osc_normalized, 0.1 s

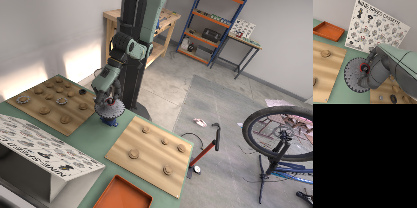R 442 -315 142, 13 15 -98, 44 -90 -8, 19, tips 22 29 129, 23 82 131, 8 53 81, -13 49 72. Base. Camera 900 -448 637, -55 48 -68, 43 87 26

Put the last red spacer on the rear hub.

[-0.001, 0.006, -0.005, 0.000, 0.000, 0.000, 0.93, 0.000, 0.000, 0.000, 0.000, 0.000, 0.000, 0.000, 0.000, 0.000, 0.000, 0.000, 0.000, 0.000, 0.000, 0.000]
